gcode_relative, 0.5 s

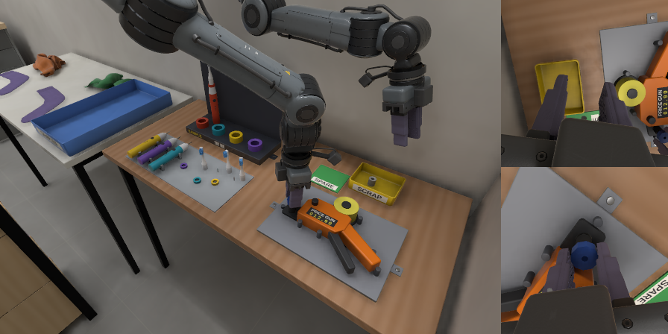R 465 6 64, 0 0 -100, -71 70 0, 28. L 652 173 229, 30 -7 -95, -32 -95 -3, 36. Base. Camera 707 -459 606, -48 59 -64, 80 60 -4

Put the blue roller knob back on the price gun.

T1 G91 G1 X0.3 Y-1.7 Z-0.2 A0.1 B0.0 C-58.5 S17.7
